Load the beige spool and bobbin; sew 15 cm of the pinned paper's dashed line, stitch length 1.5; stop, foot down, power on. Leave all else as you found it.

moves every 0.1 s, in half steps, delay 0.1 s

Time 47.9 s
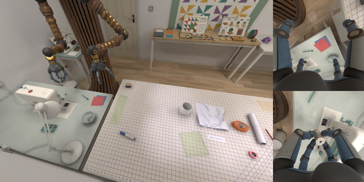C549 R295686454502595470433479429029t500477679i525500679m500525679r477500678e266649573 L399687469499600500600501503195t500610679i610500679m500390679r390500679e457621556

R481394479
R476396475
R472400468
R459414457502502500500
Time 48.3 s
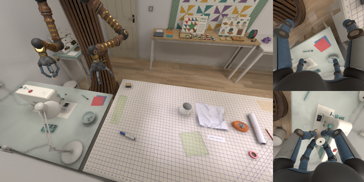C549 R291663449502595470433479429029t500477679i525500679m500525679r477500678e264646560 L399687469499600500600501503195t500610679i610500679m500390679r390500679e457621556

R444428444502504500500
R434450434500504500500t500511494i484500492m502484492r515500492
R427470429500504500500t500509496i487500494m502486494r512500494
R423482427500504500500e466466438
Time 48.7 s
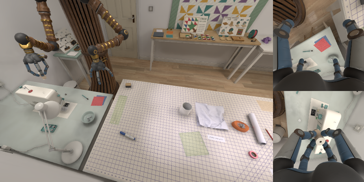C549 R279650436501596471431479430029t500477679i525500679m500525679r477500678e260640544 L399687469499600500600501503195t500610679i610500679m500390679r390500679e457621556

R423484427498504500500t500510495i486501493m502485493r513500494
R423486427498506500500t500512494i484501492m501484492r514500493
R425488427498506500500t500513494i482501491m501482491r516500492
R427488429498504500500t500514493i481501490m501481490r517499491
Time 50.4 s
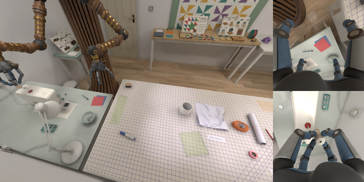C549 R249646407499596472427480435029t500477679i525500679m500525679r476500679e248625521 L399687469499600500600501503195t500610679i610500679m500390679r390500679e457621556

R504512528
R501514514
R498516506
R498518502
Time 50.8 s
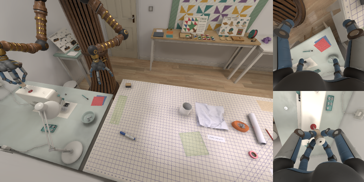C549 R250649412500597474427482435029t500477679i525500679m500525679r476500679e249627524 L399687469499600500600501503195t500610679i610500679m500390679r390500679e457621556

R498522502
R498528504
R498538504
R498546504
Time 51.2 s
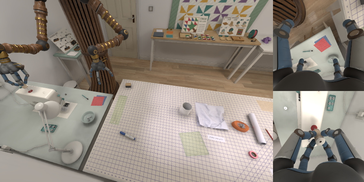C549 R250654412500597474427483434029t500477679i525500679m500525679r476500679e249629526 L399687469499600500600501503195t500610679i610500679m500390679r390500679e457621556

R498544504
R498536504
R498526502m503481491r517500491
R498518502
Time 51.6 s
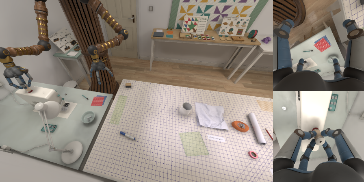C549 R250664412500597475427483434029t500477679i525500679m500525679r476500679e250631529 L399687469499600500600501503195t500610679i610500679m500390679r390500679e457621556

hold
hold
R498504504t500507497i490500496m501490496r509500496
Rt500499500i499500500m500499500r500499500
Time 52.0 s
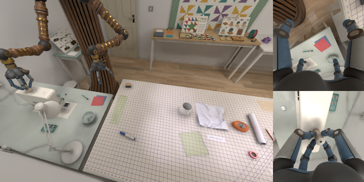C549 R250666412500597474427482435029t500477679i525500679m500526679r477501678e250631530 L399687469499600500600501503195t500610679i610500679m500390679r390500679e457621556

Ri501500500m500501500r499500500
Rt500498500i501500500m500501500r498500500
Rt500498500i501500499m500502499r498500500
Rt500497500i502500499m500502499r497500500
Rt500491500i508500499m500508499r492500500
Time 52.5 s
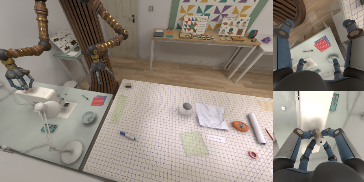C549 R250666412500597474427482434034t500475679i528500680m500528680r475501679e250632530 L399687469499600500600501503195t500610679i610500679m500390679r390500679e457621556

Rt500487500i513500500m500512500r487500500
Rt500485500i514500500m500514500r485500500
Ri509500500m500509500
hold
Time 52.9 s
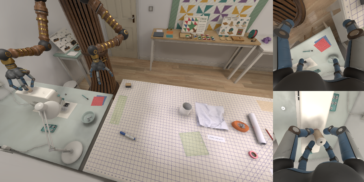C549 R250666412500597474427482434057t500462679i538500679m500539679r463501678e250632530 L399687469499600500600501503195t500610679i610500679m500390679r390500679e457621556

hold
R498490502
R498476502
R498458504
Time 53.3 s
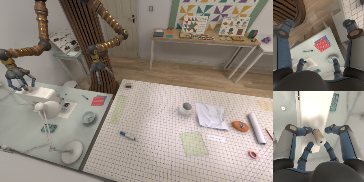C549 R250666412500597474427482434066t500457679i542500679m500543679r457501679e250632530 L399687469499600500600501503195t500610679i610500679m500390679r390500679e457621556

R498442506
R498446524t500495500i506500500m500505500r494499500
R496470558496498500500t500489500i511500500m500511500r489499500
R496492588494496500500t500485500i516500500m500516500r484500500e498542568
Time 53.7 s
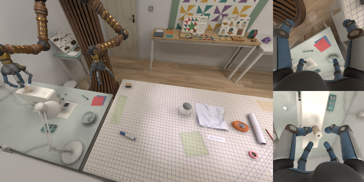C549 R250655414500597474427482434068t500456679i544500679m500544679r456500679e250630528 L399687469499600500600501503195t500610679i610500679m500390679r390500679e457621556

R495504605494494500500t500483499i518500500m500518500r482500500
R493510609494494500500t500483500i519500500m500518500r482500500
R493512611494496500500t500482500i519500500m500518500r481500500
R493518609494496500500t500482500i519500500m500519500r481500500
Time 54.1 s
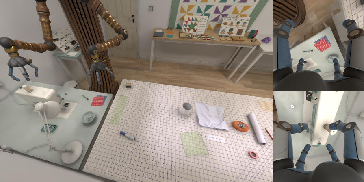C549 R249655435501595468429478433108t500436679i563500679m500563679r437500679e251641547 L399687469499600500600501503195t500610679i610500679m500390679r390500679e457621556

R495526607494494500500t500482500i518500500m500519500r481500500
R494534595496490502500t500483500i518500500m500519500r482500500
R495540576502482504500t500485500i518500500m500518500r482500500
R494544557508476503500t500483500i518500500m500518500r482500500
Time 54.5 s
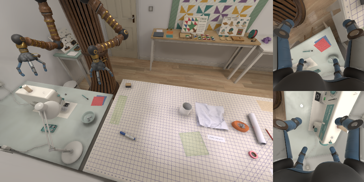C549 R248660456502593463433474431154t500413679i586500679m500586679r414500679e258649571 L399687469499600500600501503195t500610679i610500679m500390679r390500679e457621556

R493546543512470505500t500484500i518500500m500518500r482500500
R494550534516468507500t500490500i512500499
R496554530516468507500t500494500
R496556530514468505500t500495500m500501500r499500500
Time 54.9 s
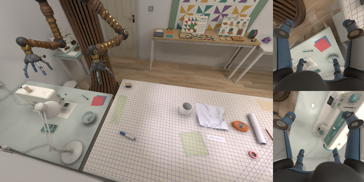C549 R248670467505596471451477416195t500393679i608500679m500609679r391500679e261650578 L399687469499600500600501503195t500610679i610500679m500390679r390500679e457621556

R496556530514468505500t500498500
R496558528514468507500
R496560526514468507500
R498560524514468505500
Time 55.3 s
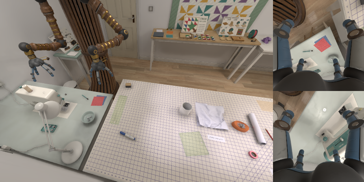C549 R247683473506598484475486404195t500390679i609500679m500610679r390500679e262650580 L399687469499600500600501503195t500610679i610500679m500390679r390500679e457621556

R498560524514468505500
R496558526514468507500
R496558526514468507500
R498558526512468505500
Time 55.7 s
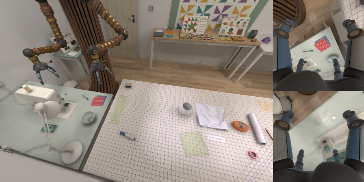C549 R247697478504600496500496400195t500390679i610500679m500610679r390500679e262650581 L399687469499600500600501503195t500610679i610500679m500390679r390500679e457621556

R498560526512468505500
R498560526512468507500
R498558524512468507500
R499550522512472505500
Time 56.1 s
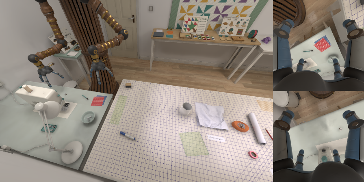C549 R246710484499600507525507403195t500390679i610500679m500610679r390500679e263650582 L399687469499600500600501503195t500610679i610500679m500390679r390500679e457621556

R499540518510478505500
R497526512506486504500
R499510508
hold
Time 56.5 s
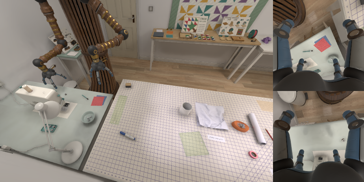C549 R246719488494599514541515410195t500390679i610500679m500610679r390500679e263650581 L399687469499600500600501503195t500610679i610500679m500390679r390500679e457621556

hold
hold
Rt500498499i502500500m500502499r498500499
Rt500491495i509500496m500509495r491500495
Rt500481488i519500490m500519489r481500489
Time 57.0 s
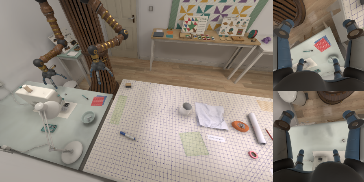C549 R246720488494599514541515410195t500390679i610500678m500610679r390500679e263650582 L399687469499600500600501503195t500610679i610500679m500390679r390500679e457621556

Rt500478483i524500485m500524485r476500485
Rt500481485i520500487m500520487r480500487
Rt500489490i512500491
Rt500497496
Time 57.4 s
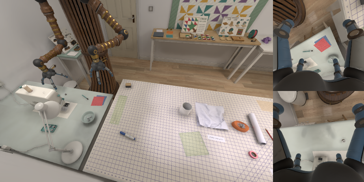C549 R246720488494599514541516410195t500367663i633500666m500633666r367500666e263650582 L399687469499600500600501503195t500610679i610500679m500390679r390500679e457621556

Rt500500499
Rr499500499
Lt500502499i502500499m500498499r498500499
Lt500509495i509500496m500491496r491500496
Lt500519489i519500490m500481490r481500490
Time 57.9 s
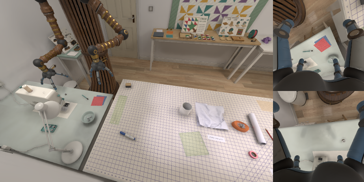C549 R246720488494599514541515410195t500363659i637500662m500638662r362500662e263650582 L399687469499600500600501503195t500611678i611500678m500389678r389500678e457621556

Lt500524483i524500485m500476485r476500485
Lt500517485i520500486m500480486r480500486
Lt500510490i512500491m500488491r488500491
Lt500503496
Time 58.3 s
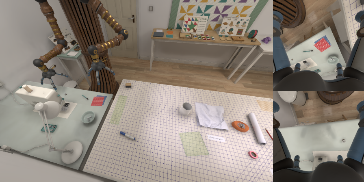C549 R246720488494599514541515410195t500363659i637500662m500638662r362500662e263650582 L399687469499600500600501503195t500635661i635500664m500365664r365500664e457621556

hold
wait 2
L496502506
L497510512502498500500
L495518520504496500500e489512509
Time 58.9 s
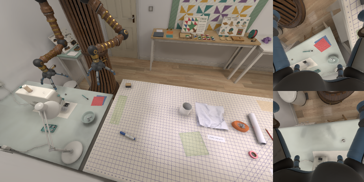C549 R246720488494599514541515410195t500363659i637500662m500638662r362500662e263650582 L399688469499600500600501503195t500637658i637500662m500363662r363500662e457621556

L492524527506496500500e483516515
L488532533506494500500e479518517
L486538537508494497500e477520520
L483544545510494497500e471526524
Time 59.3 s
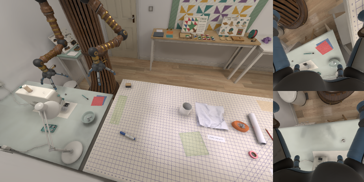C549 R246720488494599514541515410195t500363659i637500662m500638662r362500662e263650582 L397693474499600503600501507195t500637658i637500662m500363662r363500662e454624560

L477548550510492499500e468528526
L473550552510490499500e462528529
L466552556512492499500e456530529
L458552559512492499500e450532527
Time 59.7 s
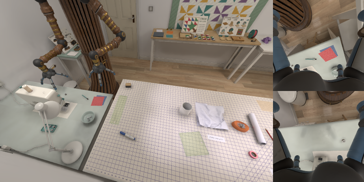C549 R246720488494599514541515410195t500363659i637500662m500638662r362500662e263650582 L393704485500599511599499513195t500637658i637500662m500363662r363500662e447630566

L452552559512492497500e446534528
L444550560512492497500e440534526
L436548556512492499500e435534522
L429544551512494499500e431532519
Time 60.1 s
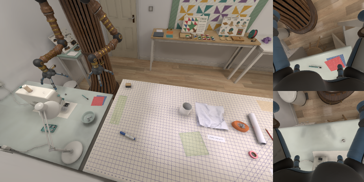C549 R246720488494599514541515410195t500363659i637500662m500638662r362500662e263650581 L383716497500598520598497519195t500637658i637500662m500363662r363500662e436637573

L423538547510494497500e427532515
L418532539508494497500e425530511
L416526532508496497500e422528505
L415520524506498498500e422524499
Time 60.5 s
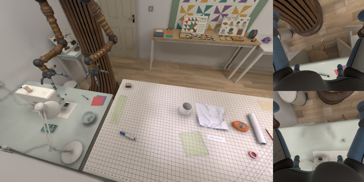C549 R246720488494599514541515410195t500363659i637500662m500638662r362500662e263651581 L366725508499596527597494524195t500637658i637500662m500363662r363500662e421643577

L415516514504498498500e422522495
L416510505502498496500e423520489
L418504495500498496500e427516483
L423498485498498496500e430514478
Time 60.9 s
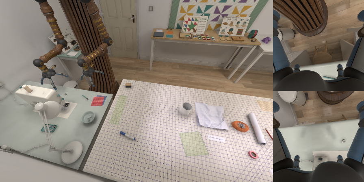C549 R246720488494599514541515410195t500363659i637500662m500638662r362500662e263650581 L348729511501595530596491525195t500637658i637500662m500363662r363500662e404648576

L430494476496498494500e434510472
L436490470493500492500e438508468
L442486466491500493500e444506466
L449484459491500493500e449504463
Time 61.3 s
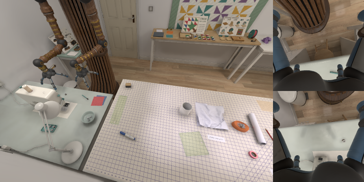C549 R246720488494599514541515410195t500363659i637500662m500638662r362500662e263650581 L332728506505596527596487526195t500637658i637500662m500363662r363500662e389650570

L457482455491500493500e453502461
L465480454491498493500e459500461
L471480452490498493500e465498462
L479480453490500493500
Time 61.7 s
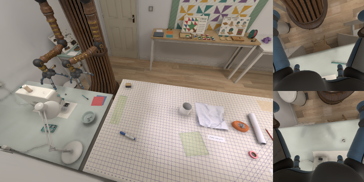C549 R246720488494599514541515410195t500363659i637500662m500638662r362500662e263651582 L322724495511597522594483528195t500637658i637500662m500363662r363500662e379651562

L485480455490500493500
L487480459490500493500
L491482460491498493500
L494484464491498493500
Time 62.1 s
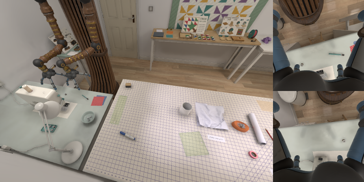C549 R246720488494599514541515410195t500363659i637500662m500638662r362500662e263650582 L319720485517597514593479530195t500637658i637500662m500363662r363500662e373650555

L498486470492500495500e490496473
L500488476494500496500
L503490480496498496500
L501492488496500496500
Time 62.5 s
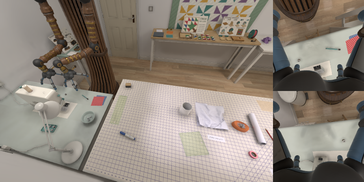C549 R245720488494599514541515410195t500363659i637500662m500638662r362500662e263650582 L318718477521597510592477532195t500637658i637500662m500363662r363500662e371649550

L500496496498500498500
L500498500
hold
hold
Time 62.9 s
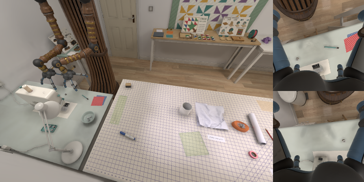C549 R246720488494599514541515410195t500363659i637500662m500638662r362500662e263650582 L318717475523597508591476533195t500637658i637500662m500363662r363500662e370649548

hold
hold
L504498504
hold
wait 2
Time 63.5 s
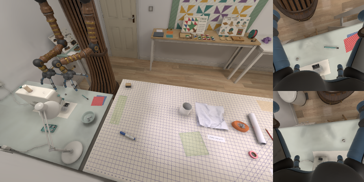C549 R246720488494599514541515410195t500363659i637500662m500638662r362500662e263650582 L318717476523597508591476533195t500637658i637500662m500363662r363500662e371649549

R504508500 L498508500
R510520499 L492520501
R516536499 L486536499
R520548497 L482548499
R520554497498498502500 L480554499
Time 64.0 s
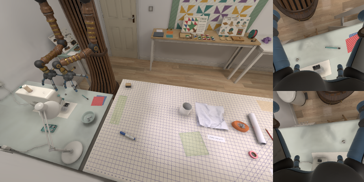C549 R247724488494599515541516410195t500363659i637500662m500638662r362500662e263650581 L316721475523597509591475533195t500637658i637500662m500363662r363500662e370649547

R520550499 L480550497
R518538499 L484538499
R512524499 L490526501
R506512502 L496512502
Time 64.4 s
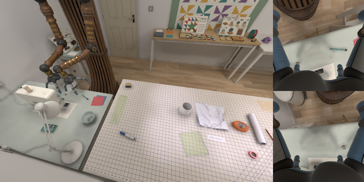C549 R251735487493599514542516410195t500363659i637500662m500638662r362500662e263650580 L312732475524597509591475533195t500637658i637500662m500363662r363500662e367648543

hold
hold
hold
hold
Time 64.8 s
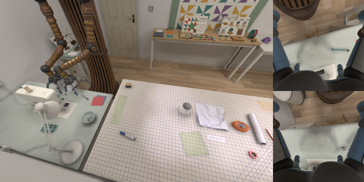C549 R252737487493599514542515410195t500363659i637500662m500638662r362500662e263650580 L311734475523597508591475533195t500637658i637500662m500363662r363500662e366648543

hold
R502498500 L500498500
R504498500
hold
hold
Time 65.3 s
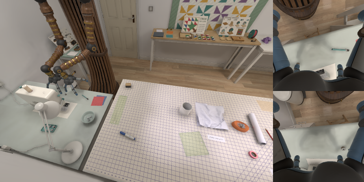C549 R252737486493599514542515410195t500363659i637500662m500638662r362500662e263650580 L311734475523597508591476533195t500637658i637500662m500363662r363500662e366648543

hold
R504508502 L502508500
R508520503 L502520498
R510528503 L502528498
R508530501 L502532500
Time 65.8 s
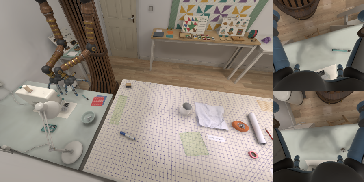C549 R253740487493599514542516410195t500363659i637500662m500638662r362500662e263650579 L311737474523597508591475533195t500637658i637500662m500363662r363500662e366647542

R506526502 L502528502
R504520504 L502520502
R502516502 L502514502
R500512502 L500512502
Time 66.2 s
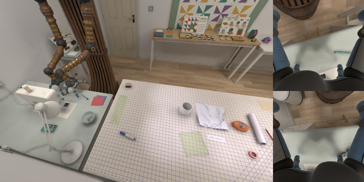C549 R254746487493599514542516410195t500363659i637500662m500638662r362500662e263650578 L311743474523597509591475533195t500637658i637500662m500362662r363500662e365647541

R500508504 L502508502
Rm499500500 L502506502
Lm500499499
hold
